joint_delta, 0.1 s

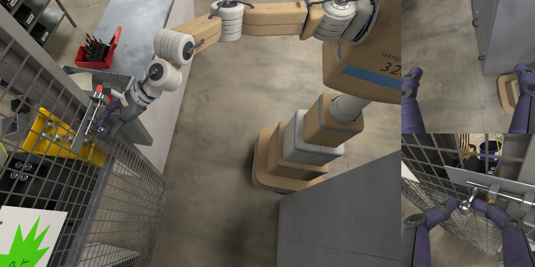R joints 89 83 -68 62 -46 -36 -158, 425 -856 1364, 50 -73 -47, -86 -46 -20, 19, tips 0 -22 147, 0 14 146. L joints 169 2 62 123 84 45 -147, 172 512 1459, 63 2 -78, -10 -99 -10, 126, tips 0 75 146, 0 -74 147. Torso joints 731. Camera 611 -518 1894, -38 -12 -92, -19 98 -5

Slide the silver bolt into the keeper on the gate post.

R505507506517480496509517t500488499i500515500 L500501501500500499500500
